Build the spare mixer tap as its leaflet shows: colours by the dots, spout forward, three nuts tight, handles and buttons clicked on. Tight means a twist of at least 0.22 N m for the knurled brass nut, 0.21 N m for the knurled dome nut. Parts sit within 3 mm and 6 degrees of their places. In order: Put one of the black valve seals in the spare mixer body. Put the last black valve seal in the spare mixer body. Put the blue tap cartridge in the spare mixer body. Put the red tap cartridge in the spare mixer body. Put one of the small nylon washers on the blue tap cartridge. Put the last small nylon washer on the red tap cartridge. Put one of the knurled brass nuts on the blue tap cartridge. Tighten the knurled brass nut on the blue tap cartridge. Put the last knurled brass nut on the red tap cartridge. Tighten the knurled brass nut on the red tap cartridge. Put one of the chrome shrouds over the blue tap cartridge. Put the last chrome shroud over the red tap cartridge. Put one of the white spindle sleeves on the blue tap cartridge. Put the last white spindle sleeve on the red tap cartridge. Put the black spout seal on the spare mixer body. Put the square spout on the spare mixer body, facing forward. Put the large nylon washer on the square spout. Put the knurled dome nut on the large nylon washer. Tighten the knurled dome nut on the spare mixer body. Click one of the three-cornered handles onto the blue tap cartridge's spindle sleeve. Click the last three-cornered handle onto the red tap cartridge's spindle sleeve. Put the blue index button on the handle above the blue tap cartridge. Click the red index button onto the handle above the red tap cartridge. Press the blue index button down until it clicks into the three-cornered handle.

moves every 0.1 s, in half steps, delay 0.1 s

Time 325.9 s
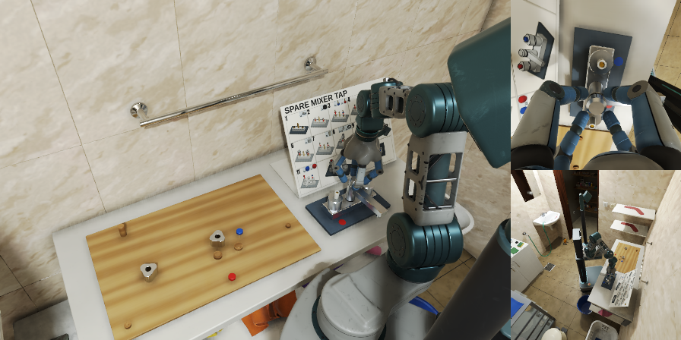C542 R576699463500600500488500401040t500471657i529500657m500530658r471500657e584598401

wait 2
Rt500504500i496500500m500495500r504500500
hold
Rt500505500i496500500m500495500r504500500
Rt500505500i495500500m500494500r504500500
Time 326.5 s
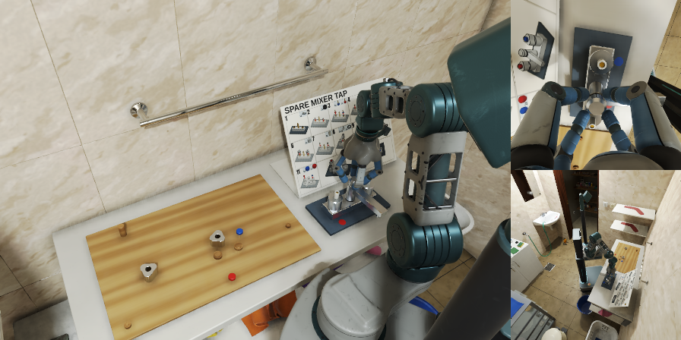C542 R576699463500600500488500401034t500474657i527500657m500526658r473500657e584598401

Rt500505500m500499499r504500500
Rt500499500i501500500m500500499r504500500
R500500500500526500500t500503498i496500498m500493497r503500498e506504498
R500500500500570500500t500509496i486500494m500484494r511500495
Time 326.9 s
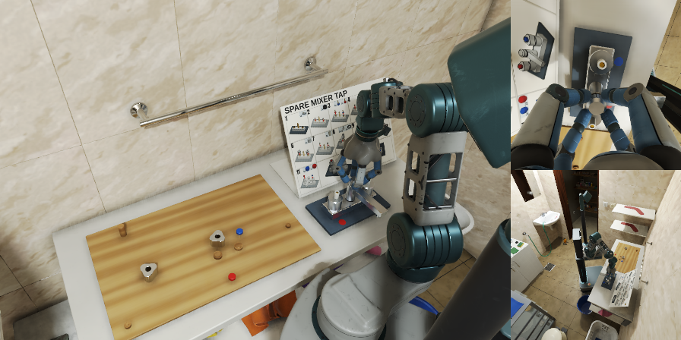C542 R577699463500600500488500401030t500477658i525500658m500525658r476500658e584598401

R500500500500600500500t500514494i479500490m500478490r517500491
R498500501500610500500t500515493i477500488m500476488r521500489
R498498501500612500500
R498498501500614500500i478500489
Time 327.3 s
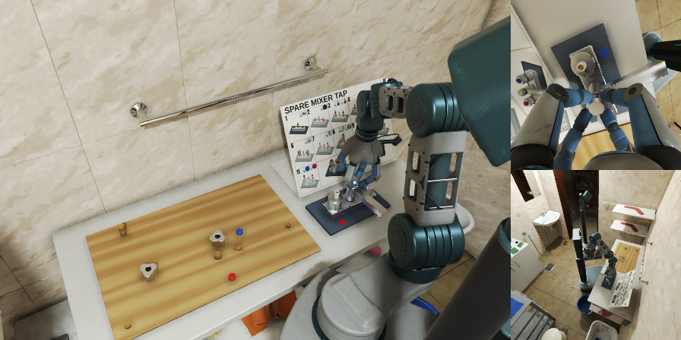C542 R577700463500600500432500427025t500478657i523500657m500523657r478500656e585598402

R498498501500614500500
R497498500500614500500
R497496500500612500500e499500498
R498496501500612500500
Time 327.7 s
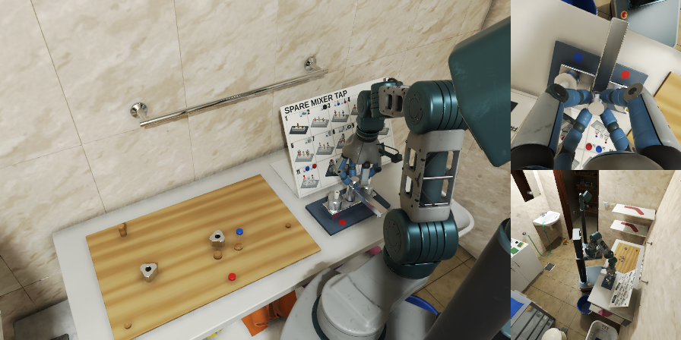C542 R577700463500600500400500502025t500478657i523500657m500522657r478500656e583597402

R498496501500612500500
R498498501500614500500
R498498501500614500500
R497496502500612500500
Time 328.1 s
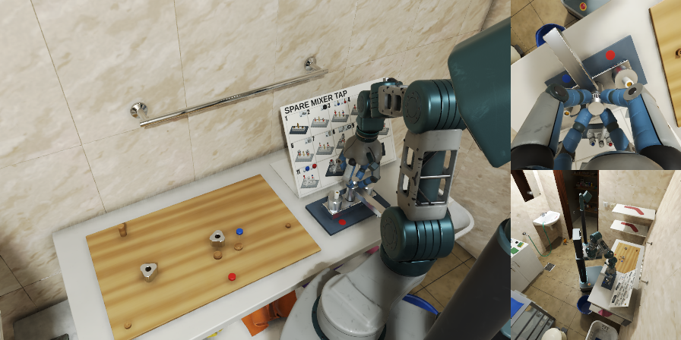C542 R577700463500600500434500575025t500478657i523500657m500522657r478500656e583597402

R497496502500612500500e497498500
R497496502500614500500
R498496501500614500500
R497496502500612500500
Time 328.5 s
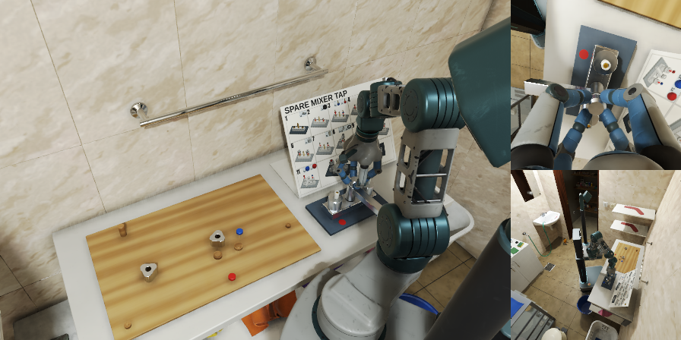C542 R577700463500600500512500599025t500478657i523500657m500522657r478500656e581596402

R498496501502612499500
R498496501502612499500e494498499
R500496503500614500500
R500496503501614502500
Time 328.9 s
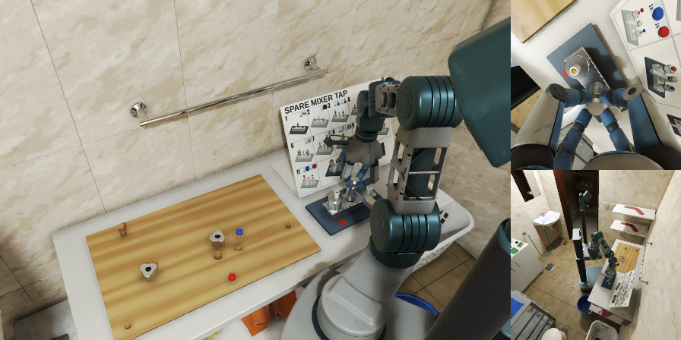C542 R577700463501600500581500558025t500478657i522500657m500523657r478500656e579596403

R500496503502614499500
R498496501502612499500
R500496503500612500500e492498499
R500496503500612500500
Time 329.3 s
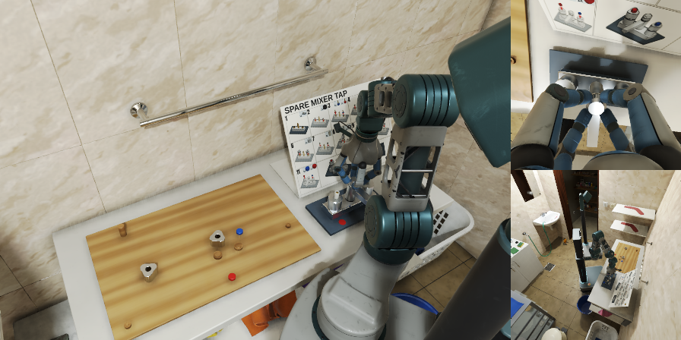C542 R576700463500600500598500479025t500478657i523500657m500523657r478500656e577595403

R498496501500614500500
R498496501502614499500
R498496501502588499500
R498496501500544500500
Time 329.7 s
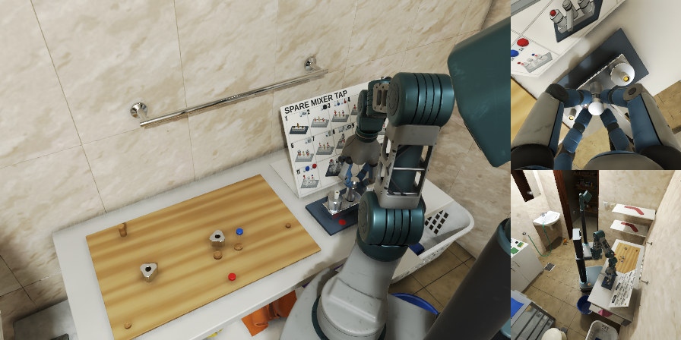C542 R576700463500600500550500414025t500478657i523500657m500523657r478500656e574595403

hold
hold
Rt500511495i483500492m500483492r515500492
Rt500504499i494500498m500494498r505500498
Rt500499500i501500500m500501500r499500500
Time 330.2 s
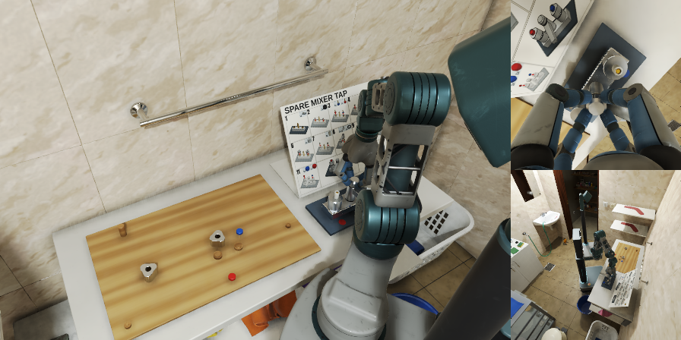C542 R576700463500600500532500405025t500478657i523500657m500523657r478500656e573595404

R500496500t500497500i503500500m500503500r497500500
Rt500495499i505500499m500504499r495500499
Rm500503499
Rt500497500i502500500r498500500
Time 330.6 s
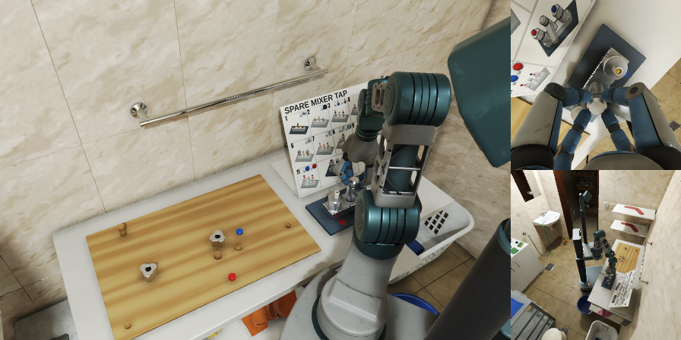C542 R576699464500600500533500405032t500475657i526500657m500527658r475500657e573594403

Rt500498501i501500500m500502500r499500501
R500500500500492500500r498500501
R500500500500454500500t500499501i501500500e513502498
R500500500500412500500t500499500
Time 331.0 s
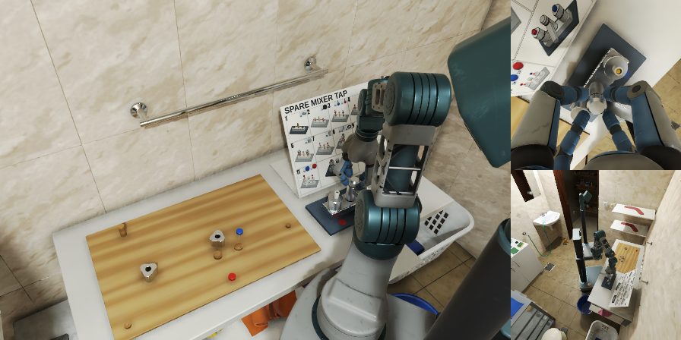C542 R576699463500600500535500406039t500472657i529500657m500529657r472500657e573594403

R502500499500392500500
R500500500500388500500
R497500500500386500500
R500500500500386500500e518502497
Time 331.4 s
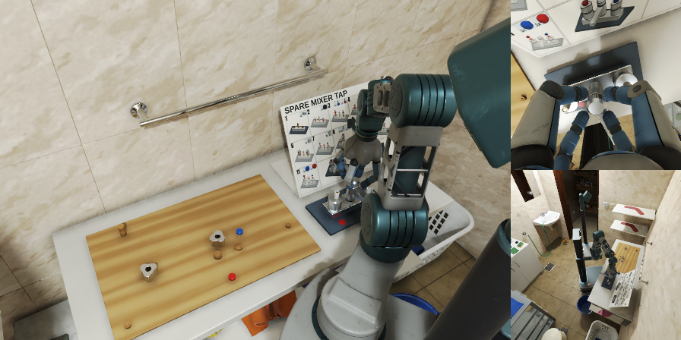C542 R576699464500600500588500452040t500471657i529500657m500529657r471500657e576595403

R500500500500388500500
R502500499501388502500
R500500500500386503500
R500498500500386500500
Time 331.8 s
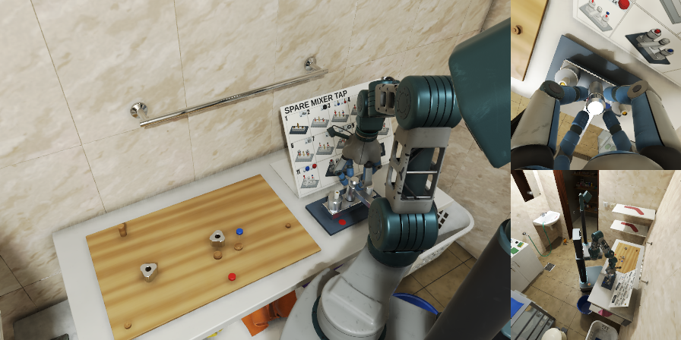C542 R576699463500600500594500533040t500471657i529500657m500529657r471500657e579595402

R500500500500388500500
R500500500500388500500
R500500500500388500500e513504501
R500500500500388500500
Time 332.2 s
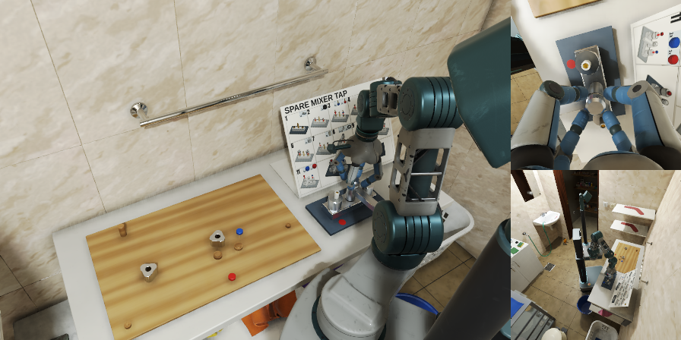C542 R576699463500600500539500592040t500471657i529500657m500529657r471500657e580596402

R500500500500388500500
R498500501500386500500
R500500500500386500500
R500498500500388500500
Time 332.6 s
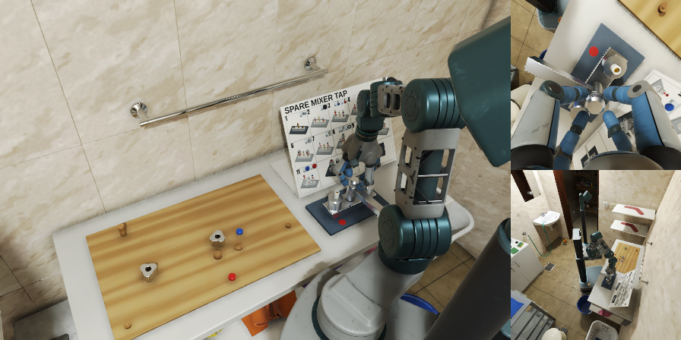C542 R576699464500600500458500591040t500471657i529500657m500529657r471500657e582596402

R500498500500388500500
R499500498500388500500e509506496
R499500498500388500500
R500500500500388500500
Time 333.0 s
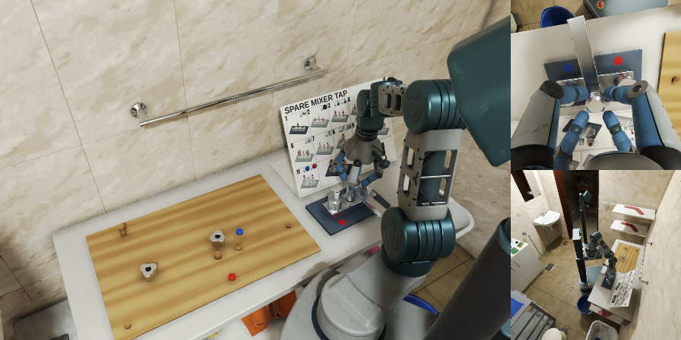C542 R576699464500600500405500530040t500471657i529500657m500529657r471500657e583597402

R498500501502386499500
R500500500502386499500
R502500499500388500500
R500500500500388500500
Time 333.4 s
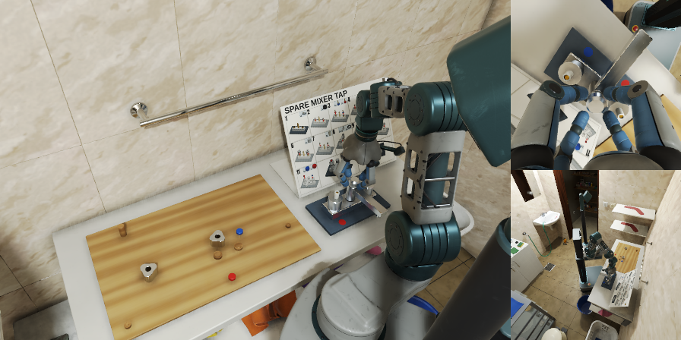C542 R576699463500600500414500449040t500471657i529500657m500529657r471500657e584598401

R498500501500388500500
R500500500500394500500
R502502499500432500500
R500502500
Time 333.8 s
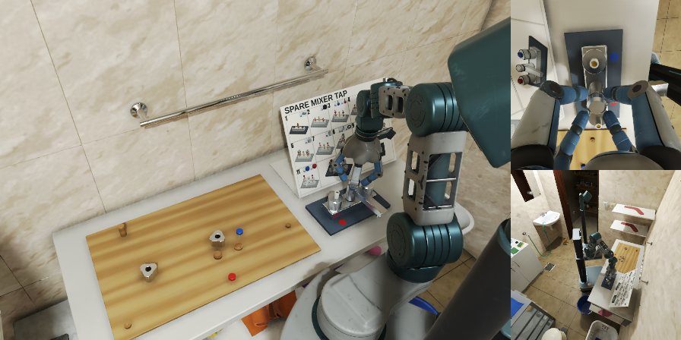C542 R576699463500600500477500403040t500471657i529500657m500529657r471500657e584598402

hold
hold
Rt500504500i496500500m500495500r504500500
hold
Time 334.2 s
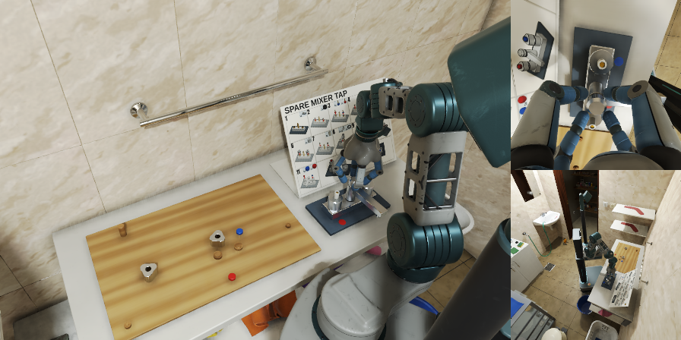C542 R576700463500600500488500401040t500471657i529500657m500529657r471500657e584598402

Rt500504500i496500500m500495500
Rt500504500i496500500m500495500r504500500
Rt500504500i496500500m500498500r504500500
Rt500504500i501500500m500500499r504500500
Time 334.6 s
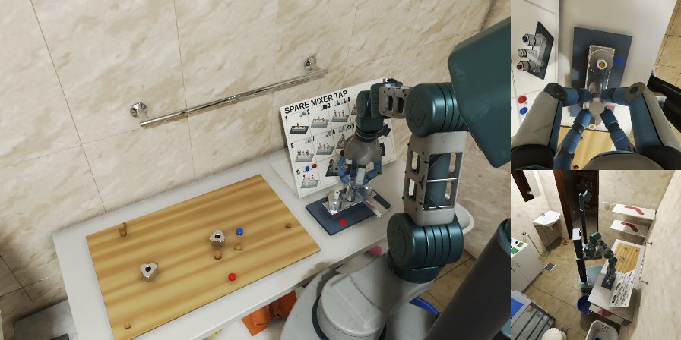C542 R576700463500600500488500401029t500476657i525500657m500524658r476500657e585598402

Rt500501500i499500500m500498499r499500500
Rt500505497i490500496m500489495r508500496
Rt500509495i483500492m500482492r514500493
Rt500510495i483500492m500482492r515500493
R500498500500524500500e505504496
R500498500500568500500i485500493
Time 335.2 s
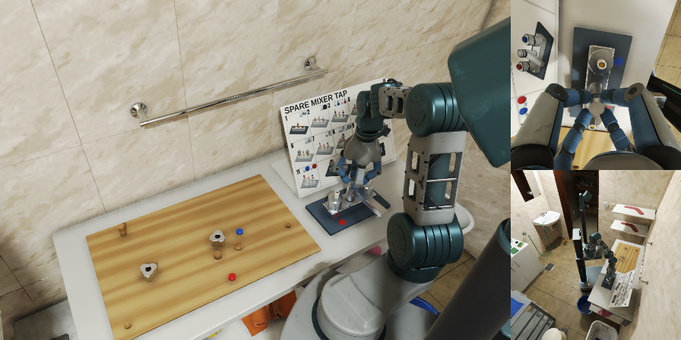C542 R576700463500600500488500401026t500478657i523500657m500523657r478500656e584598402

R500498500500600500500i484500492m500482492r515500493
R500498500500612500500t500511495i481500491m500480491r517500492
R500498500500614500500t500513494i479500489m500478489r519500490
R500498500500614500500i478500489m500477489r520500490
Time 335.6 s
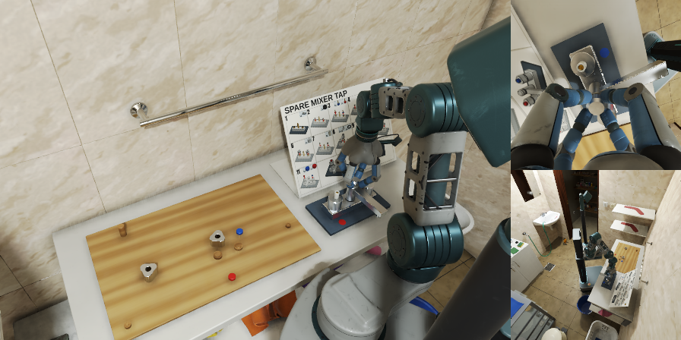C542 R577700463500600500432500427026t500478657i523500657m500523657r478500656e584598402

R497498500500614500500
R497498500500612500500e500500500
R497498500500612500500
R497498500500612500500
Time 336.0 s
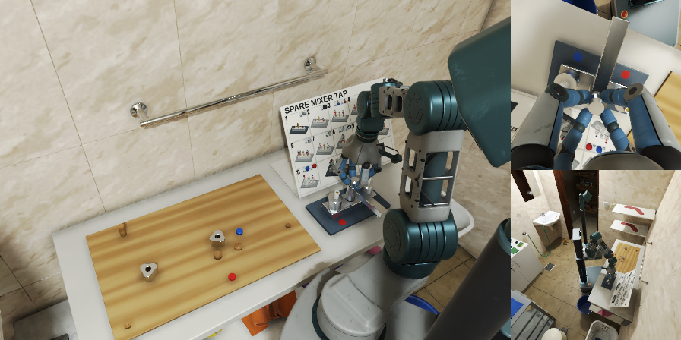C542 R577700463500600500400500502025t500478657i523500657m500522657r479500656e584597402

R498498501500614500500
R498498501500614500500
R498498501500612500500
R498498501500612500500e498500501
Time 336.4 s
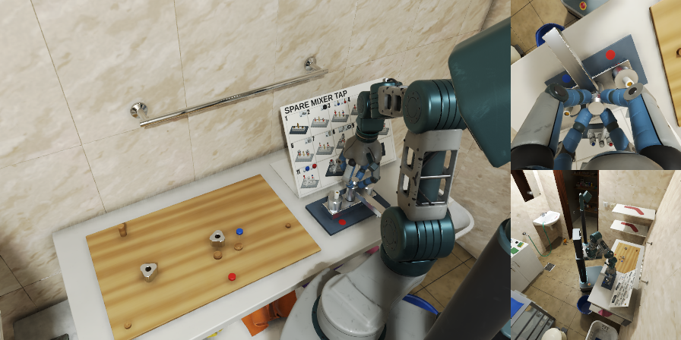C542 R577700463500600500434500576025t500478657i523500657m500522657r478500656e583597402

R497498502500612500500
R497498502501614502500
R497498502501614502500
R497496502500612500500
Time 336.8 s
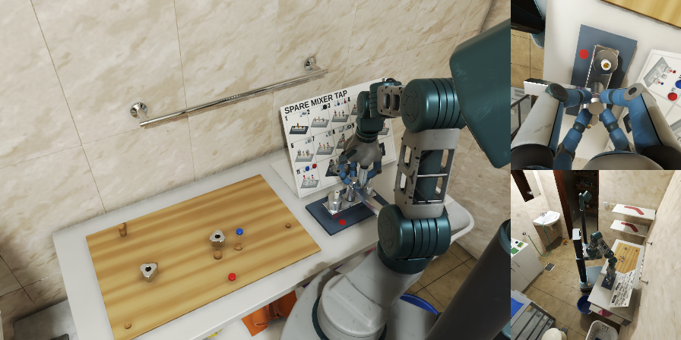C542 R577700463500600500512500599025t500478657i523500657m500522657r478500656e582596402

R497496502500612500500
R497498502500612500500e496498501
R500498503501612502500
R500496503501612502500
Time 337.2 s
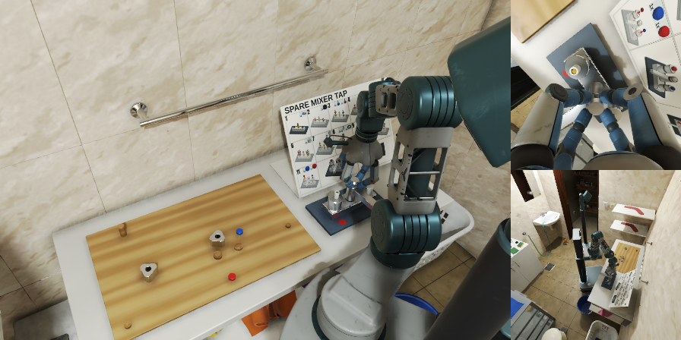C542 R577700463500600500581500558025t500478657i523500657m500522658r478500657e580596403

R500496503500614500500
R500496503500614500500
R500496503502614499500
R500496503502614499500e490498500
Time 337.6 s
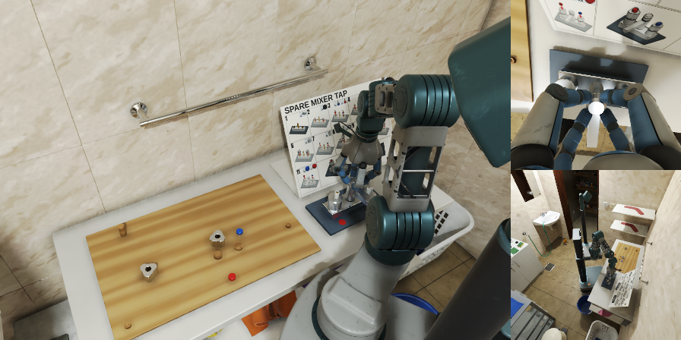C542 R576700463500600499598500479025t500478657i523500657m500523658r478500657e577595403

R500496503500612500500
R500496503500612500500
R498496501502588499500
R498496501502544499500
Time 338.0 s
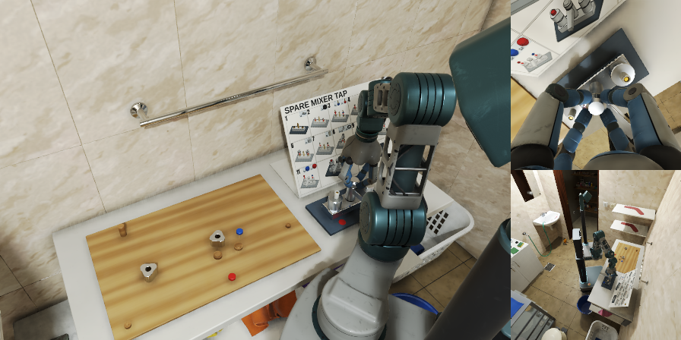C542 R576700463500600499551500414025t500478657i523500657m500523658r478500657e574595404

hold
Rt500511495i482500491m500480489r517500491
R500496500500500500500t500509496i484500492m500482491r515500493
Rt500511495i482500491m500480489r517500491
Rt500510496i484500492m500482491r515500493
Rt500509496i485500493m500483492r514500493
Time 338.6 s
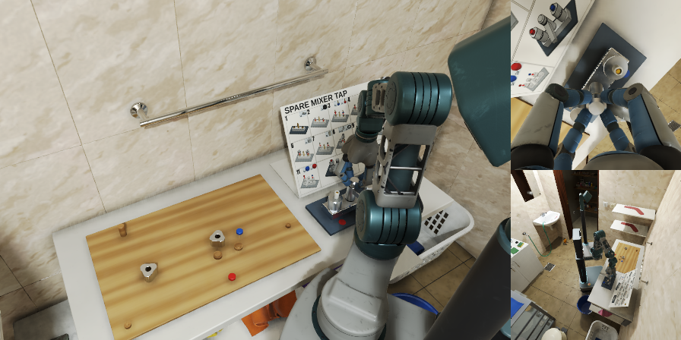C542 R576700463500600500533500406026t500478657i523500657m500523658r478500657e573594404

hold
R501494502
hold
Ri484500493m500482491r515500493
Rt500511495i482500491m500479489r518500491
Rt500513494i479500490m500477488r520500490
Rt500510495i483500492m500482491r516500492
Rt500503499i494500498m500494498r505500498
Rt500499500i501500500m500501500r499500500
Rt500497500i503500500m500503500r497500500
R500496500t500495500i505500500m500505500r495500500
Rm500503499
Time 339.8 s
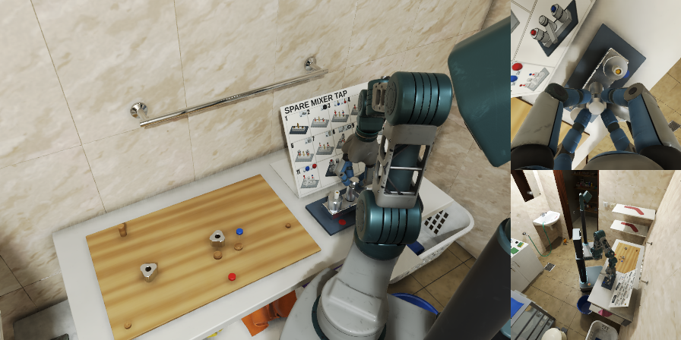C542 R577699464500600500533500406030t500476657i525500657m500526659r475500657e573594403

Rm500503499r498500500
Rt500498500r499500500
R500500500500492500500i501500500r499500500
R500500500500458500500
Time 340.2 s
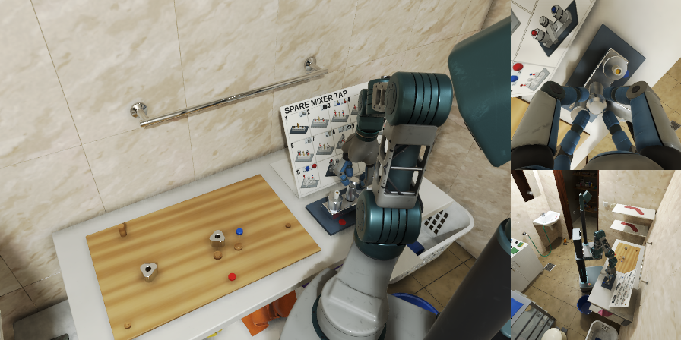C542 R577699464500600500533500405038t500472657i529500658m500529657r472500657e573594403

R500500500500418500500r499500500e518502497
R500500500500400500500r499500500
R502498499500396500500
R499500498500396500500
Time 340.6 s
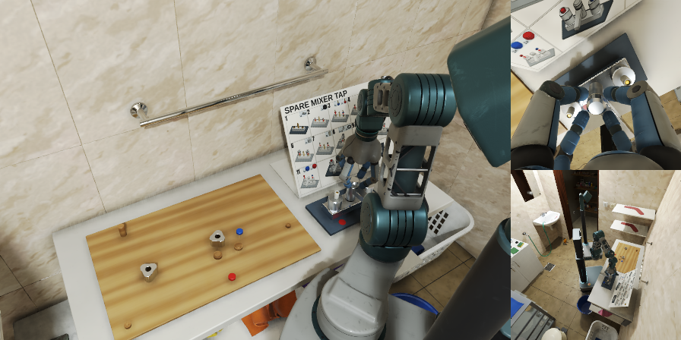C542 R577699464500600500574500432039t500471657i529500658m500530657r471500657e576595403

R499500498500396500500
R500500500500396500500
R500500500500396500500e516504498
R500500500498396501500
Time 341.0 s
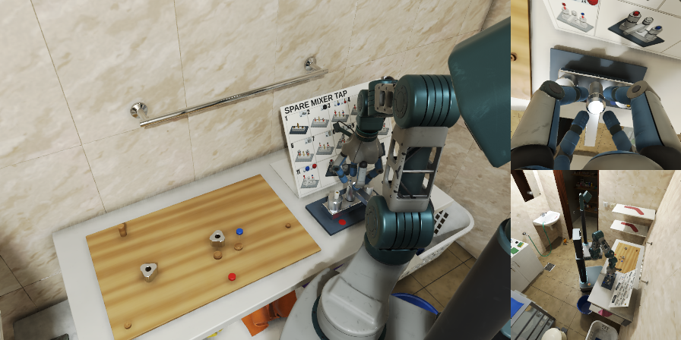C542 R577699463500600500600500503039t500471657i529500658m500530657r471500657e578595403

R502498499498396501500
R498500501500396500500
R498500501500396500500
R500500500500396500500
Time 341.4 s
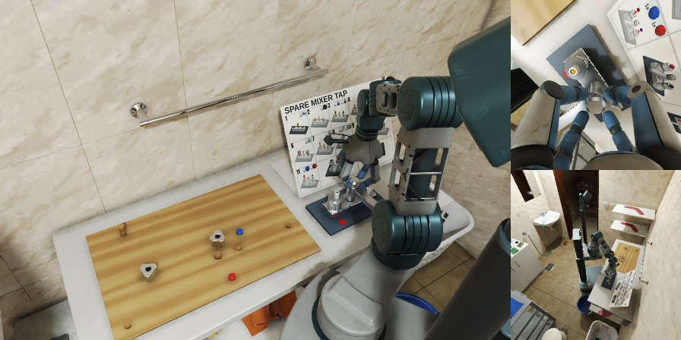C542 R576699463500600500570500572039t500471657i529500658m500530657r471500657e580596402

R500500500500396500500
R500500500500396500500
R500500500500396500500e513506498
R500500500500396500500
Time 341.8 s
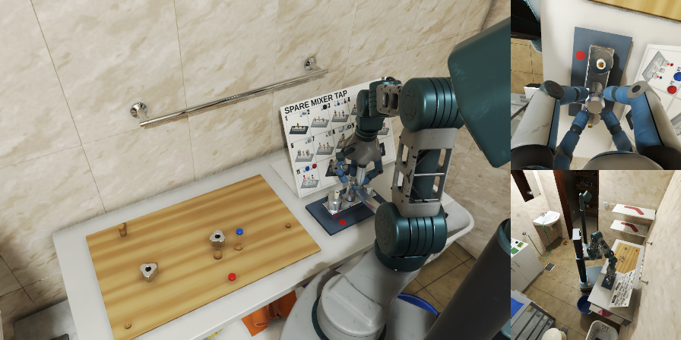C542 R576699463500600500500500600039t500471657i529500658m500530657r471500657e581596402

R502500499500396500500
R498498501500396500500
R500500500500396500500
R502500499500396500500
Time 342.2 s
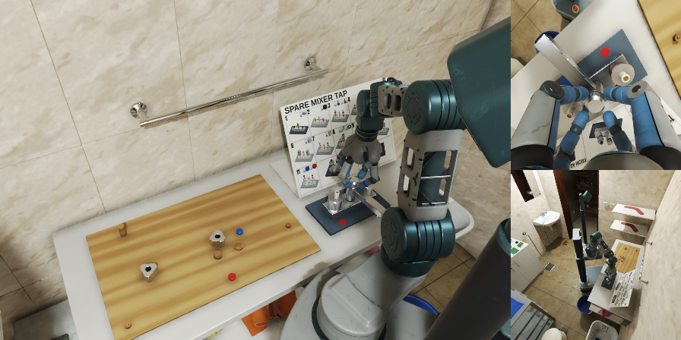C542 R576699464500600500431500572039t500471657i529500658m500530657r471500657e583597402

R500500500500404500500
R500500500500438500500
R500502500
hold
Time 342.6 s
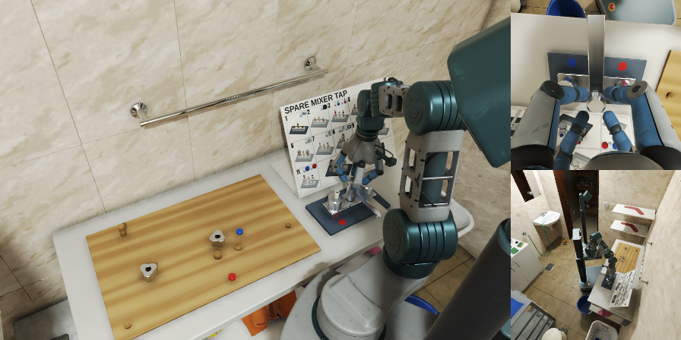C542 R577699464500600500401500516039t500471657i529500658m500530657r471500657e584597402

hold
hold
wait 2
R499502498
hold
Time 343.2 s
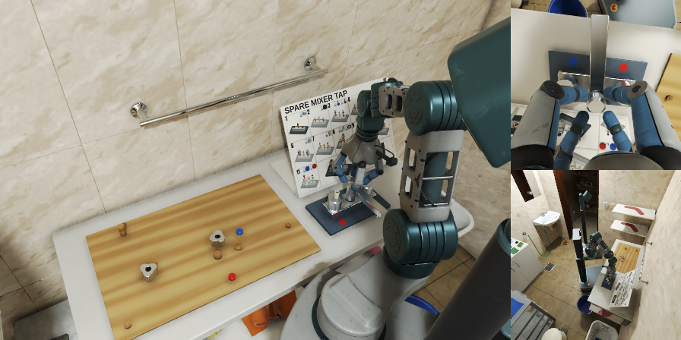C542 R577699464500600500401500515039t500471657i529500658m500530657r471500657e584597402

R500502500
hold
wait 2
Rt500504500i495500500m500495500r504500500
hold
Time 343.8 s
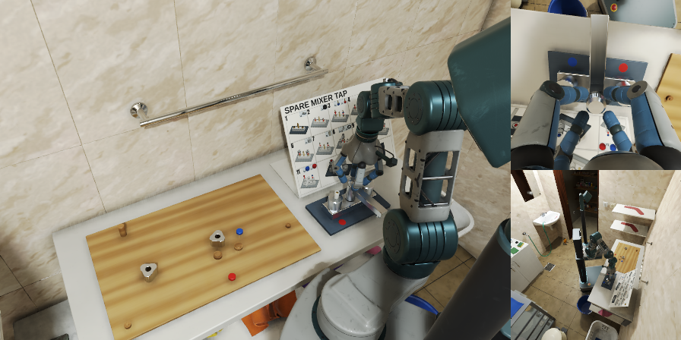C542 R577700463500600500401500515039t500471657i529500658m500530657r471500657e584597402

Rt500504500i495500500m500495500r504500500
Rt500504500i495500500m500495500r504500500
Rt500504500i499500499m500495500r504500500
Rt500499500i500500499m500499500r504500500
